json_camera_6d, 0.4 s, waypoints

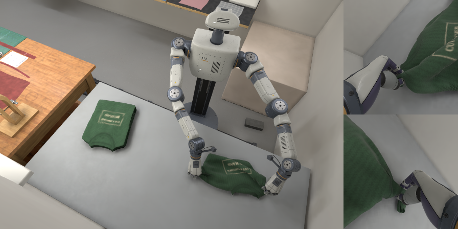R 147 361 1303, -4 54 84, 0 84 -54, 2, tips 14 35 125, 21 51 126, 3 51 126, -13 47 122, -28 49 109. L 541 429 1238, -4 54 84, 64 -63 44, 2, tips 15 -35 126, 22 -52 126, 4 -52 127, -13 -47 122, -28 -49 109. Base. Camera 1299, 4 -54 -84
{"right": {"position": [0.147, 0.361, 1.303], "rotation": [0.999, 0.022, 0.034, 0.000, 0.839, -0.544], "gripper": 0.002, "thumb": [0.014, 0.035, 0.125], "index": [0.021, 0.051, 0.126], "middle": [0.003, 0.051, 0.126], "ring": [-0.013, 0.047, 0.122], "little": [-0.028, 0.049, 0.109]}, "left": {"position": [0.541, 0.429, 1.238], "rotation": [-0.765, -0.557, 0.325, 0.644, -0.630, 0.435], "gripper": 0.002, "thumb": [0.015, -0.035, 0.126], "index": [0.022, -0.052, 0.126], "middle": [0.004, -0.052, 0.127], "ring": [-0.013, -0.047, 0.122], "little": [-0.028, -0.049, 0.109]}, "base": [0.000, 0.000, 0.000]}

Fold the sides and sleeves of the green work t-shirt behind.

{"right": {"position": [0.146, 0.362, 1.305], "rotation": [0.999, 0.021, 0.034, 0.001, 0.836, -0.549], "gripper": 0.000, "thumb": [0.021, 0.079, 0.101], "index": [0.018, 0.026, 0.113], "middle": [0.005, 0.039, 0.119], "ring": [-0.013, 0.047, 0.122], "little": [-0.027, 0.049, 0.109]}, "left": {"position": [0.541, 0.431, 1.237], "rotation": [-0.766, -0.554, 0.327, 0.642, -0.632, 0.433], "gripper": 0.000, "thumb": [0.021, -0.080, 0.101], "index": [0.017, -0.024, 0.113], "middle": [0.005, -0.037, 0.119], "ring": [-0.013, -0.047, 0.122], "little": [-0.028, -0.049, 0.109]}, "base": [0.000, 0.000, 0.000]}
